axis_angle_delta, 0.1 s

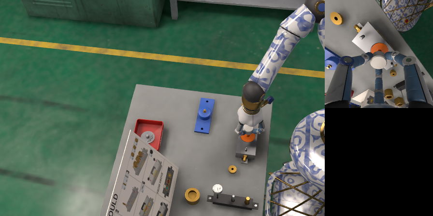R 381 -18 92, -1 0 -100, -28 96 0, 31, tips 0 -24 146, 22 11 146, -19 11 146. Base. Camera 417 793 1558, 17 -50 -85, -98 -19 -9

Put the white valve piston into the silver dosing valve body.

position: 0.0 0.1 -0.3; gripper: 1.6; thumb: 0.0 0.9 -0.4; index: -1.0 -0.7 -0.5; middle: 0.9 -0.6 -0.4
